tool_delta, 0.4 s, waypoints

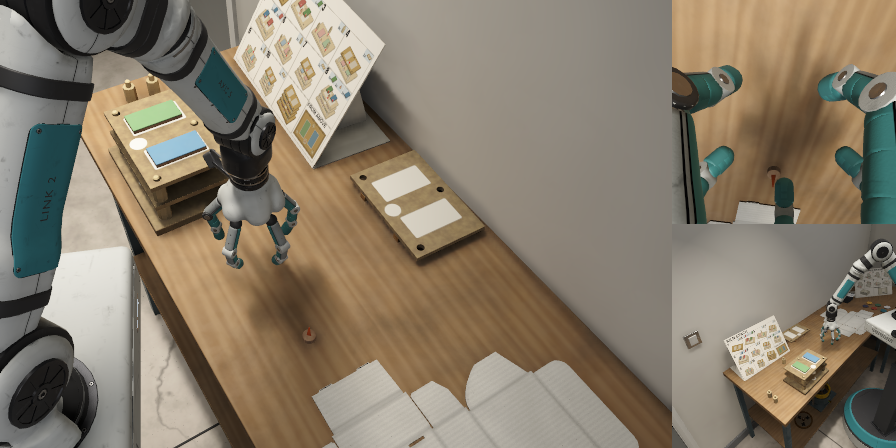R -105 866 678, 0 100 0, 99 0 -16, 97, tips 0 -62 147, 51 -17 147, 32 44 147, -31 43 147, -50 -17 147. Base. Camera 984, 3 77 64, 100 -4 0

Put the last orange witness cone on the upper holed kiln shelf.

R424585536500500459467t500515500i483506500m489485500r511484500l518506500 B500500500
